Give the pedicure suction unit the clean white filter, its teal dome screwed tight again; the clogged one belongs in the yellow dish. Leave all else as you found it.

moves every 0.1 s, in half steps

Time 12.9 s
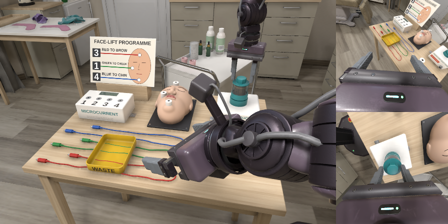C533 R560593440500600500416500555050e624499467 L499572335449555567576492564110e608543283

R502498500500608500500e497502496
R504498499500610500500e500498498
R504498499500610500500e500500498
R502498500500608500500e497498496
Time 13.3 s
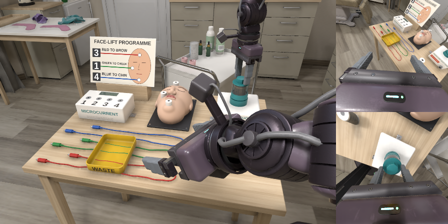C533 R560593440500600500485500599050e624499467 L499572335450555567576492564110e608542283

R504500501500606500460
R504498499500590500460
R504500501500568500460
R502498502500538500500
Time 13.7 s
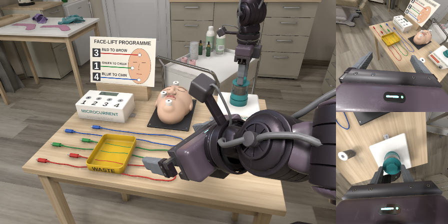C533 R560593440500600500550500587050e625502467 L499572335450555567576492564110e608542283

hold
R504498499500502500462
hold
hold
hold
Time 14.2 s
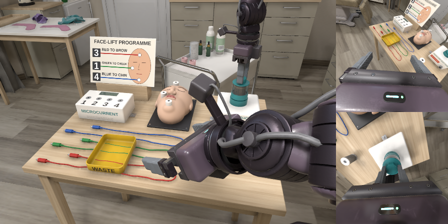C533 R560593440500600500555500584032e625503467 L499572335450555567576492564110e608542283

hold
R504498499500452502500e485466497
R504498499500406502500
R504498499500392500500e482460491
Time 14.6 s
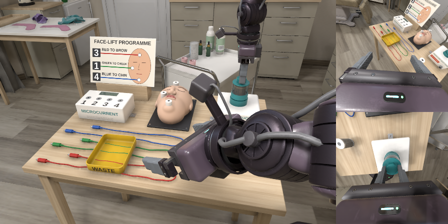C533 R560593441500600500513500599032e624497467 L499572335449555567576492564110e608542283

R504498499500392500500
R504498499500390500500
R504498499500390500500
R504498497500390500500
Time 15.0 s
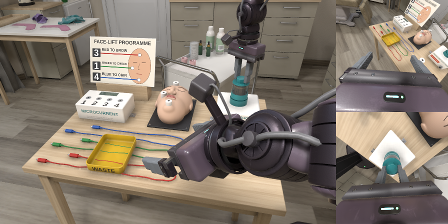C533 R560593441500600500435500576032e622490466 L499572335450555567576492564110e608542283

R504498497500390500500
R504498497500390500500
R506498497500392500500
R505498495500390500500e484466479
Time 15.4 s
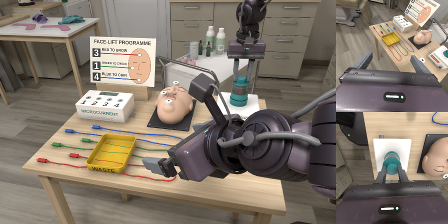C533 R559593441500600500400500503032e620484463 L499572335450555567576492564110e608542283

R505498495500390500500
R507498497500390500500e492480487
R507498497500390500500e494492491
R507498497500390500500e497500496
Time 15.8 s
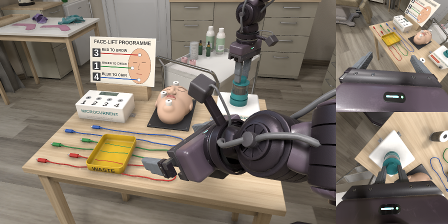C533 R559593441500600500431500427032e618479461 L499573335450555567576492564110e608542283

R507498497500390498500e498506498
R509498496500390498500e495502495
R510498498500390498500e495498493
R510498498500392498500e495500493
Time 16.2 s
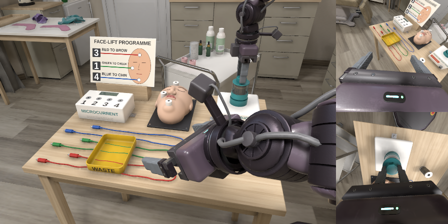C533 R559593441499600500508500400032e618478460 L499573335450555567576492564110e608542283

R510498498500392498500e498506498
R510498500500390498500e498506498
R510498500500394498514e495500493
R508498500502410498500e495506495
